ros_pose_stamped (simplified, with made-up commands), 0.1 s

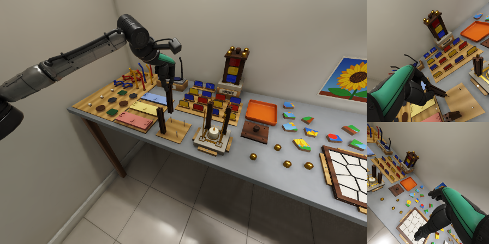R 408 -364 418, 1 0 -100, 100 -1 1, 96, tips 15 -12 123, 21 106 124, 4 106 125, -13 107 122, -28 104 102. L 634 147 192, 1 0 -100, -96 29 0, 4, tips 15 -33 124, 16 -59 125, 6 -44 65, -9 -41 57, -21 -40 52. Base. Head 9 33. Camera 161 13 461, 72 13 -68, 15 -99 -3
right_pose: {position: {x: 0.4082, y: -0.3638, z: 0.4180}, orientation: {x: 0.710, y: 0.704, z: 0.002, w: 0.002}}
right_gripper: {position: 0.0960}
right_thumb: {thumb_x: 0.0149, thumb_y: -0.0120, thumb_z: 0.1231}
right_index: {index_x: 0.0211, index_y: 0.1057, index_z: 0.1242}
right_middle: {middle_x: 0.0039, middle_y: 0.1063, middle_z: 0.1253}
right_ring: {ring_x: -0.0125, ring_y: 0.1067, ring_z: 0.1216}
right_little: {little_x: -0.0281, little_y: 0.1044, little_z: 0.1022}
left_pose: {position: {x: 0.6341, y: 0.1474, z: 0.1917}, orientation: {x: -0.596, y: 0.803, z: -0.001, w: 0.003}}
left_gripper: {position: 0.0035}
left_thumb: {thumb_x: 0.0149, thumb_y: -0.0331, thumb_z: 0.1239}
left_index: {index_x: 0.0157, index_y: -0.0595, index_z: 0.1249}
left_middle: {middle_x: 0.0064, middle_y: -0.0438, middle_z: 0.0650}
left_ring: {ring_x: -0.0095, ring_y: -0.0408, ring_z: 0.0573}
left_little: {little_x: -0.0215, little_y: -0.0404, little_z: 0.0520}
base: {forward: 0.0000, left: 0.0000, turn_left: 0.000}
head: {pan: 0.151, tilt: 0.581}

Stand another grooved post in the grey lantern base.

left_pose: {position: {x: 0.6154, y: 0.1174, z: 0.2213}, orientation: {x: -0.596, y: 0.803, z: 0.005, w: 0.001}}
left_gripper: {position: 0.0000}
left_thumb: {thumb_x: 0.0170, thumb_y: -0.0517, thumb_z: 0.1169}
left_index: {index_x: 0.0189, index_y: -0.0414, index_z: 0.1179}
left_middle: {middle_x: 0.0063, middle_y: -0.0437, middle_z: 0.0637}
left_ring: {ring_x: -0.0105, ring_y: -0.0417, ring_z: 0.0566}
left_little: {little_x: -0.0212, little_y: -0.0407, little_z: 0.0511}
base: {forward: 0.0001, left: 0.0000, turn_left: 0.000}
